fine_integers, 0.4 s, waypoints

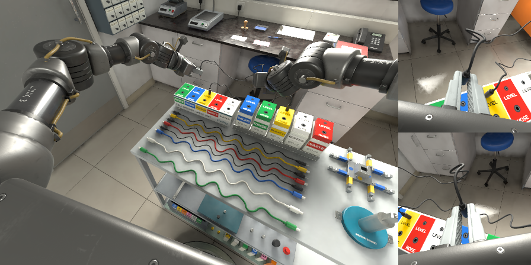R 754 -15 207, 77 25 -59, 31 -95 0, 11. L 803 256 168, 64 -49 -59, -61 -79 0, 11. Base. Camera 123 26 615, 59 20 -78, 32 -95 0
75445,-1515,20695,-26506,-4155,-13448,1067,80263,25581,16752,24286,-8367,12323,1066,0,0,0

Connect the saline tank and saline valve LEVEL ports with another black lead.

73196,-987,17329,-26436,-4137,-13504,0,77909,25874,12359,24212,-8316,12403,0,-29,0,4
